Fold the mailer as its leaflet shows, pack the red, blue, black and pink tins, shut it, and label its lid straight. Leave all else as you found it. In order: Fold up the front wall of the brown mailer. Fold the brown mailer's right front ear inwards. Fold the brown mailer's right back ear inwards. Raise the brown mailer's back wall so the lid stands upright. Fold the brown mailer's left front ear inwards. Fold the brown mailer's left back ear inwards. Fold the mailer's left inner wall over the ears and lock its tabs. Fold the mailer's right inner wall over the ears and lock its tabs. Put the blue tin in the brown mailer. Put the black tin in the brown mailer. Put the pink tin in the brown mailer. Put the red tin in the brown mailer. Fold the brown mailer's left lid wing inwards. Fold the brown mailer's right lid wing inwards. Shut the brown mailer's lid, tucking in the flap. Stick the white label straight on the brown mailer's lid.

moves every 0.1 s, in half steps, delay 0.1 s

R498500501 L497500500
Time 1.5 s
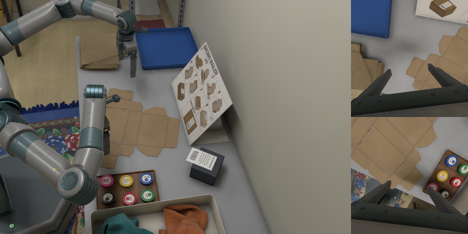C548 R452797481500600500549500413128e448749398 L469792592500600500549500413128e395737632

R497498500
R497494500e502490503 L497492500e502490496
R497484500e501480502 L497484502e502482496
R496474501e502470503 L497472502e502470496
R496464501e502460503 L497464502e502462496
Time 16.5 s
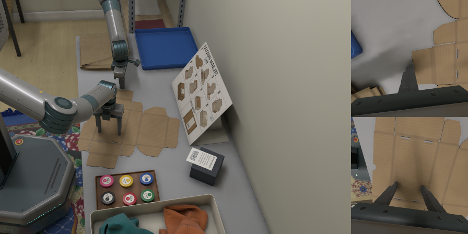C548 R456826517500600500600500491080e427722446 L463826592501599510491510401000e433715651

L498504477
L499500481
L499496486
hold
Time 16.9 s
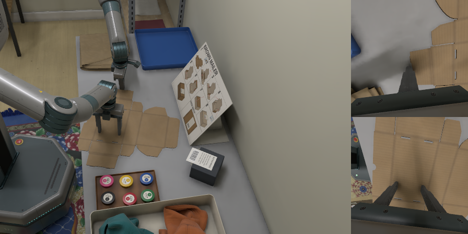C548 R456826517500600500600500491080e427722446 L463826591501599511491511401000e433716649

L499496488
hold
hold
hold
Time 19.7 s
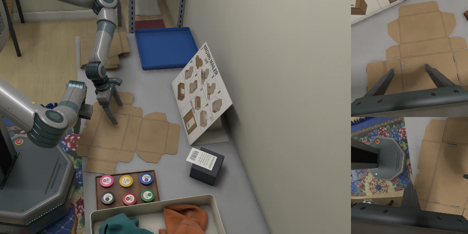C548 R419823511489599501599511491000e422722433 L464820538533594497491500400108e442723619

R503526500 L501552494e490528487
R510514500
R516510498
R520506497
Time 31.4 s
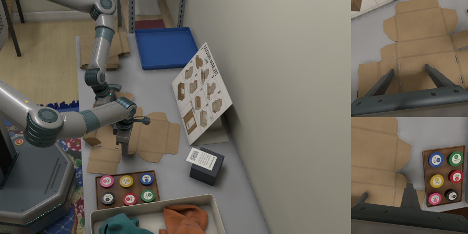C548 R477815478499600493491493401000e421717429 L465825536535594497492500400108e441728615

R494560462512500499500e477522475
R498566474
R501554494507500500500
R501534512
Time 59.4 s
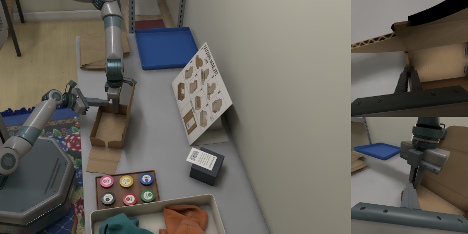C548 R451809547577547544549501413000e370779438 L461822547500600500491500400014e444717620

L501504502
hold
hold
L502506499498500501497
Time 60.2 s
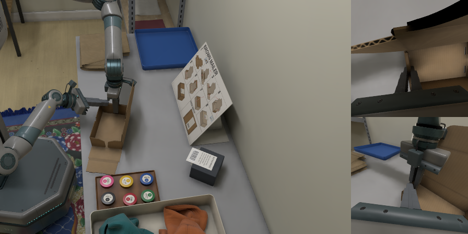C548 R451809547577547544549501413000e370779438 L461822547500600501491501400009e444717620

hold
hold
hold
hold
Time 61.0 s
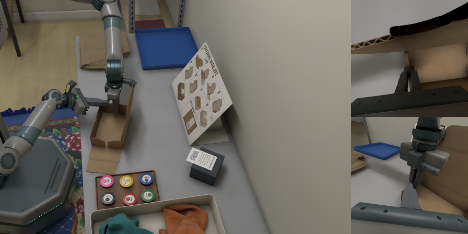C548 R451809547576548544549501413000e370779438 L461823547500600500491500400009e444718620

R497476502
R497474502e538480501
Re528484501
hold
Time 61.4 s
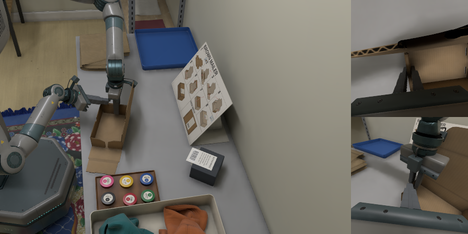C548 R451806547573554542549500413000e375777438 L461823547500600500491500400015e444717621

hold
hold
hold
hold
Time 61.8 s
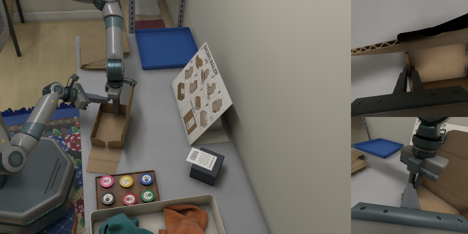C548 R450805547573554541550500413000e376776438 L461822547500600500491500400015e444717621

hold
hold
hold
L496506501
L494506499
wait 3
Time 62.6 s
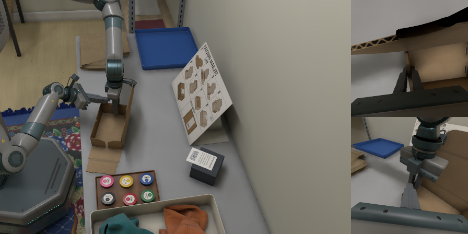C548 R450805547573554541550500413000e376776438 L460823547500600500491500400015e443717621

R492490466495480506500 L497502500502500499493
R488480430490464517500
R489478391485466534500e575360360
R490484373484482549500e580352376 L499502498500500500500
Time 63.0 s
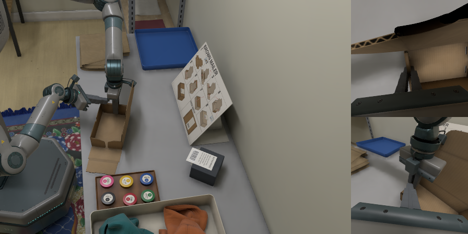C548 R450804544568557545555499417000e379772432 L460823547500600500491500400009e444717620

R494492365480498560500e576358404
R495496362477508567500e567366426 L498502504
R495500359476514568500e559376442 L500502517
R497500358475516571500 L502502533
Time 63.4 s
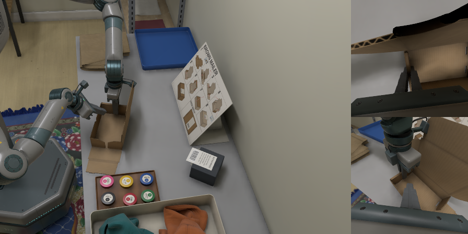C548 R450802523547577543560508420000e390751415 L460823547500600500491500400009e444717621

R497500358475516571500 L503504545
R499502361476520568500 L503502548e495486536
R500508363473532555500 L500502537
R502516364470546540500
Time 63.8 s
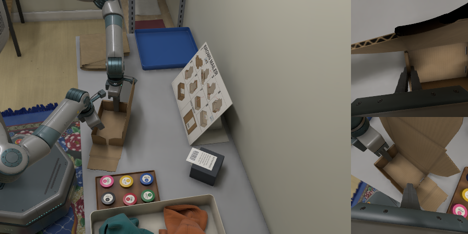C548 R450803501519594528548516414000e396735408 L461823552500600500491500400009e443717625

R504526365465558526500 L499502508
R506534364461562519500 L498504504
R509538364459566515500 L498510501
R509542374460562513500e509496506 L498516501
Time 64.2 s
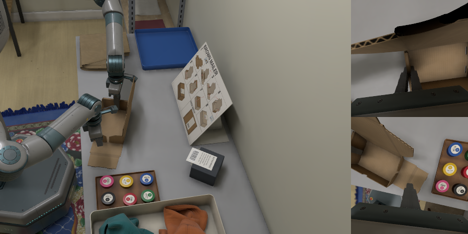C548 R451806480505599509520508402000e397730406 L461823555500600500491500400009e442716627

R507556412470546510500e512508516
R505574459e512522523
R503586490
R501586504
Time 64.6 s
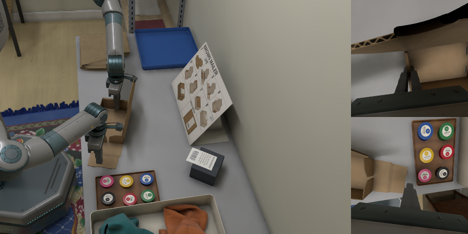C548 R452812465500600492494492401000e398731408 L461823555500600500491500400009e442716627

R499568506
R499548506499500498500
R500528510
R501516514
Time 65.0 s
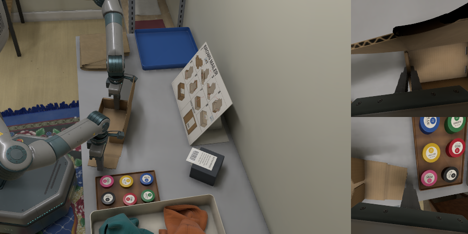C548 R452825465498599490491490401000e398737411 L461823555500600500491500400009e442716627

R503508518
R503502520
R501500519
R502496516
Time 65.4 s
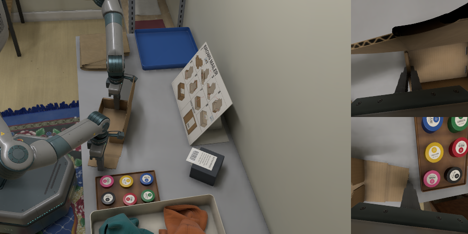C548 R452827466499599489491489401000e399738413 L461823555500600500491500400009e442716627

hold
hold
L498516501
hold
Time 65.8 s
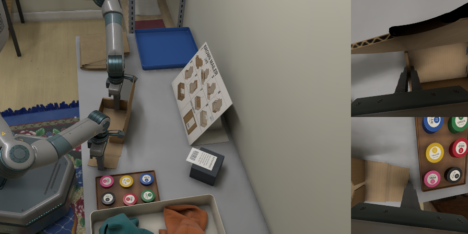C548 R453826467499599488491488401000e399738413 L461823555500600501491501400009e442716627

hold
R501498514
R501496514
R501488514
R501478514
R500464517504498499500
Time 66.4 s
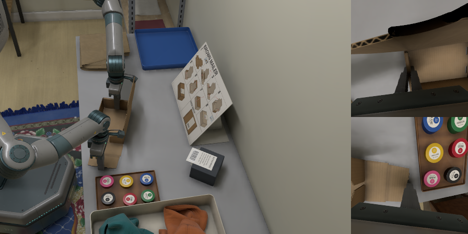C548 R453826467499599488491488401000e399738413 L461823555500600501491501400009e442716627

R502454523
R504450532
R503452535507498500500
R502466523512498499500
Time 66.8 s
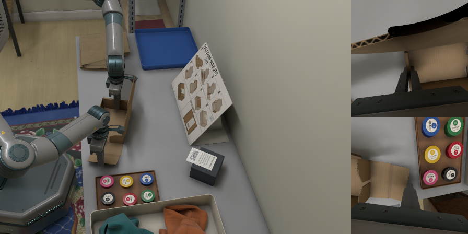C548 R453820468499599488491488401000e400736413 L461823555500600501491501400009e442716627

R500484503513498498500
R496512478513500498500
R495538464513500498500e466498468
R495560464512500499500
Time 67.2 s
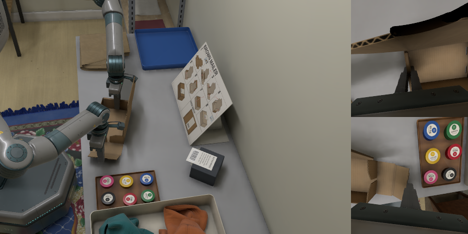C548 R453816470500600494492494401000e399734410 L461823555500600500491500400009e442716627

R497568475510500500500
R496554495
R501532512
R503502520
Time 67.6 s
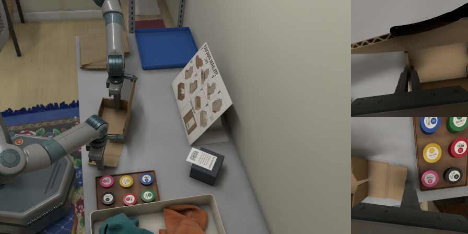C548 R453825465500600499492499400000e395737408 L461823555500600500491500400009e442716627

R502482523
R501466524
R501460529
R502460536
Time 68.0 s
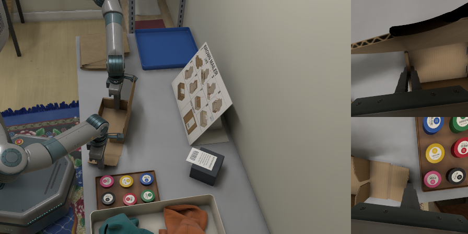C548 R453824467500600499491499400000e396737409 L461823555500600501491501400009e442716627

R502462543
R504466549
R503474555
R504484559
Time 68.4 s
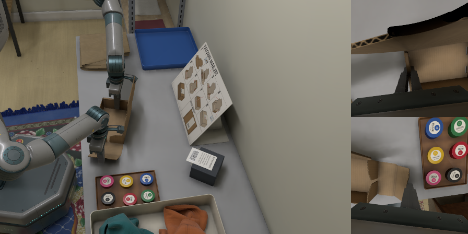C548 R453818471500600499491499400000e398735410 L461823555500600501491501400009e442716627

R504490562
R504484556
R504472552e532490526
R504466552e532486526
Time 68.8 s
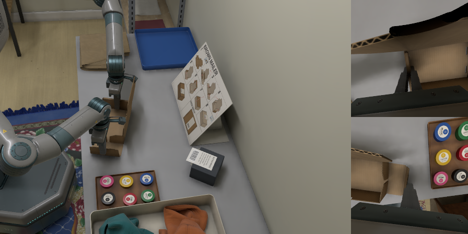C548 R454814480500600499492499400000e402736415 L461823555500600500491500400009e442716627

R505464554502500499510e533484528
R504466556
R505472554500500500528
R504480549
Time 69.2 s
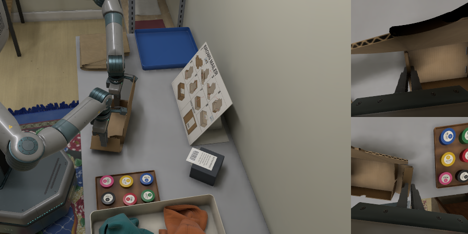C548 R455809488500600500492500400010e407734419 L461823555500600500491500400009e442716627

R502488543500500500516
R502498543
R501506542500500500506
R503516545
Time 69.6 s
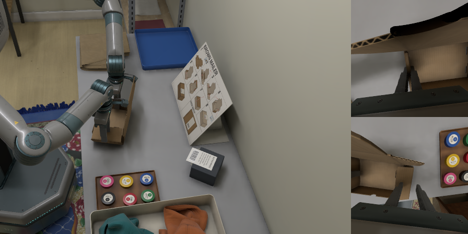C548 R455806496500600500491500400046e410734424 L461823555500600500491500400009e442716627

R503520545
R502518533
R500512520
hold
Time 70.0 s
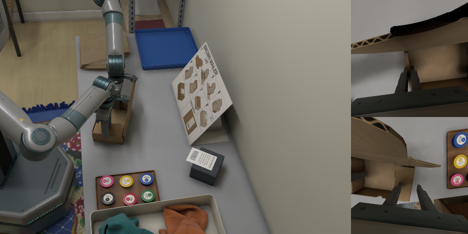C548 R456808502500600500492500400052e413736430 L461823555500600500491500400009e442716627

hold
hold
R499514508
R500524513 L497516500500500500517
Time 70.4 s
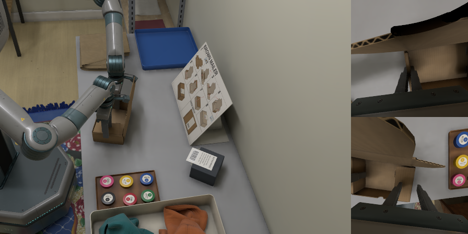C548 R456808503500600500491500400052e413737430 L461823555500600500491500400009e442716627

R500538513
R500544510500500500494 L497508500
R498548504 L499468498
R497548500500500500493 L497438500
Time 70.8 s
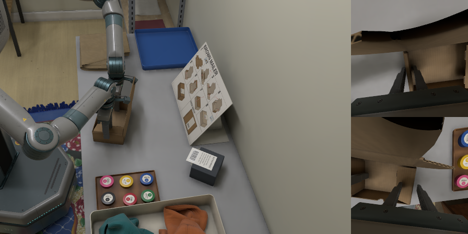C548 R456813505500600500492500400047e413739432 L461825555500600500491500400026e442717626

R496546495 L496422498494508499500
R498542491500500500493 L494426499492514499500
R498530491 L493432498488522501500e501450534
R497522490499500498494 L491438494487526500474
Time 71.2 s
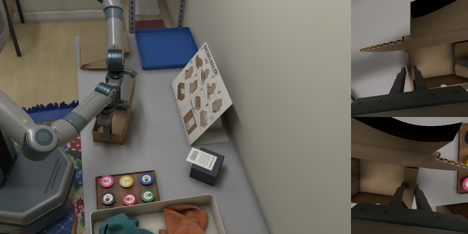C548 R456819505499600500492500400034e411742433 L461815555501600498488498401026e443711630

R497512490 L482450476476536491500
R497508490499500498481 L469464455465548479500
L462474439456556471500
L458478429451560464500
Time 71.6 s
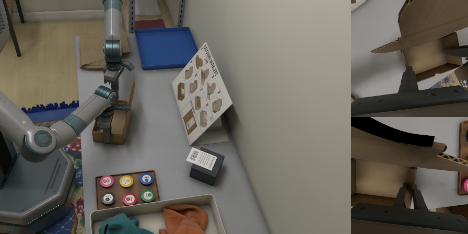C548 R456822503500600500491500400014e410743432 L459806552503599487471489405000e441706637

R499502498500500500500 L458480419452558459500
L456486411455552453500
R499502498500500500496 L461490400464540445500e459606515
L465496392469526438500e452638493
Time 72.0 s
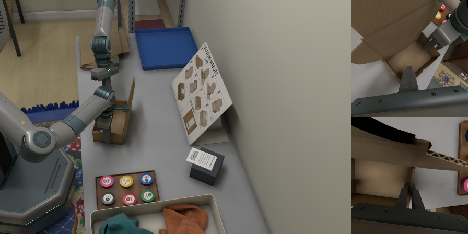C548 R456822503500600500491500400012e410743432 L453803540515591461440477424000e436712645

L471498384472514431500e447660469
L475500379471508427500e442664448
L480504373473496430500
L486512371477474445500
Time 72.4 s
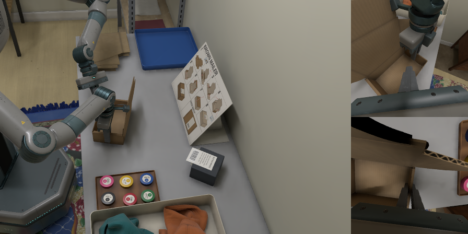C548 R456822503500600500491500400011e410743432 L448803523537574445425490435000e429735642

L491518387480460463500
L493522423485464479500
L496528461e464560442
L496532488
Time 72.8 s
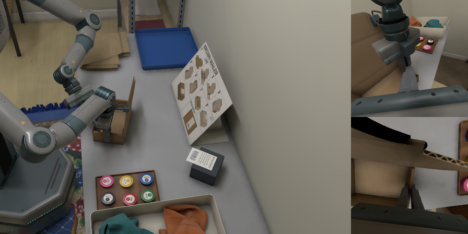C548 R456822503500600500491500400010e410743432 L447805505561556445433500426000e418760626

L496542501
L493552508
L491564512
hold
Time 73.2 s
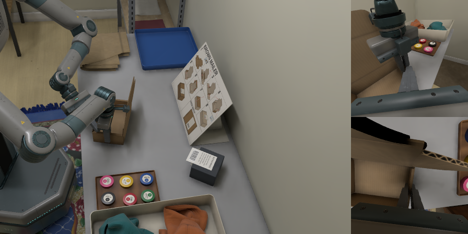C548 R456822502500600500491500400009e410743432 L447807503566552445436500423000e415764623

hold
hold
R498502504500500500504
hold
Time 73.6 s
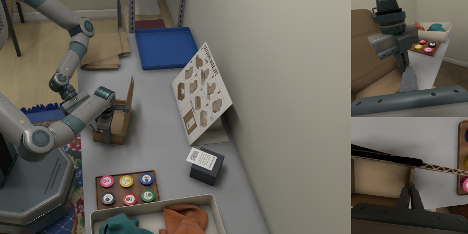C548 R456822502500600500491500400010e410743432 L446808504567548444436500423000e412766624

hold
hold
L495550504
R500502500500500500496
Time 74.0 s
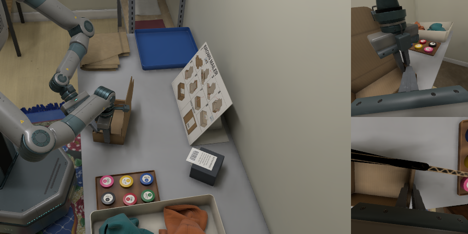C548 R456822503500600500491500400014e410743432 L446809504567549444436499423000e412766625

hold
hold
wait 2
L501524494
R500500503500498500516 L505498494511502512500e536472481
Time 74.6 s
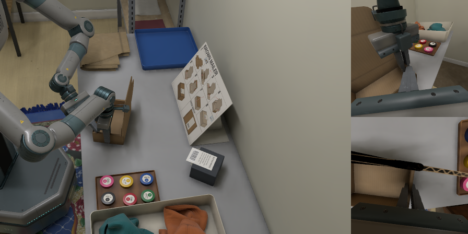C548 R456822502500600499491499400010e410743432 L446809504567549444436499423000e412766625

L506476518515514514500e559436519
R500498500500500500500 L506458552518526517500e575392564
R500478497 L510454594522526526500e578362599
R500454497e512468489 L507464624524516539500e570350605
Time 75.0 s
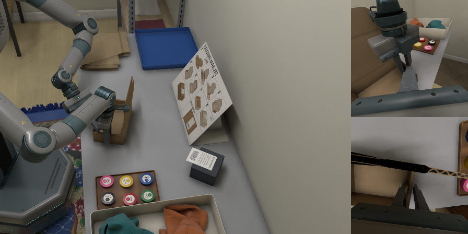C548 R456822502500600500492500400026e410743432 L447807506561556444432500426000e418760627

R498420497e517454482 L512480640527500550500e559352593
R493400490502500499500e515446469 L516490645530486557500
R482404466512498489500 L521496649534476559500
R471422437522496479500 L521496649535472561500
